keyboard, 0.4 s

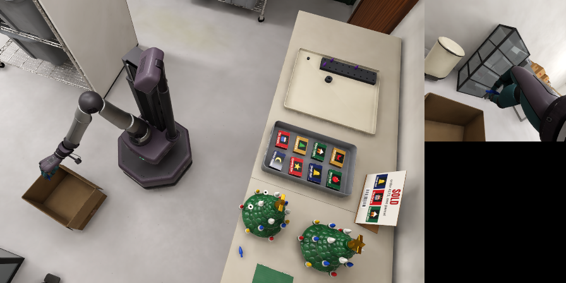R -820 1392 400, -43 83 -36, -51 -55 -66, 1, tips 15 35 124, 16 58 125, 7 45 63, -10 43 56, -22 42 51. Base. Camera 1953, 4 91 41, 100 -5 0

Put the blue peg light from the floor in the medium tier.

> d32 r22 s13 i8 q11 j9 x1
